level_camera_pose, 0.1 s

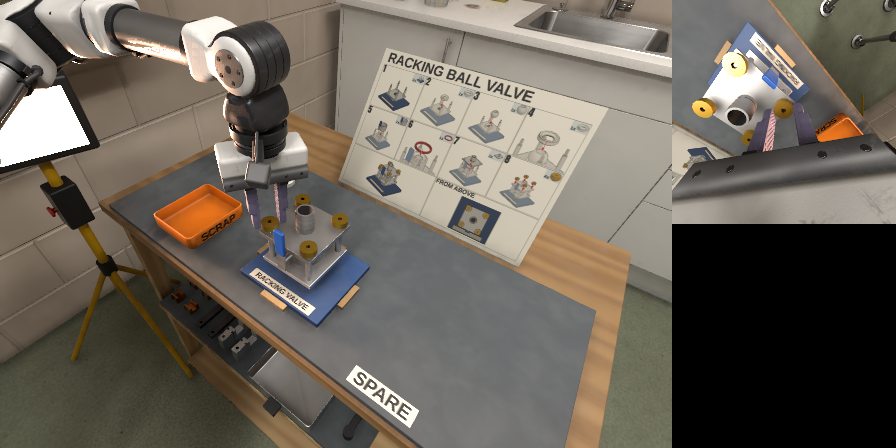R -84 360 395, 0 100 -1, -93 0 -36, 27. Camera 504, 3 69 73, 100 -5 0
R479590349500600499407500464027

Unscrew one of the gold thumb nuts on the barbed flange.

R479590347
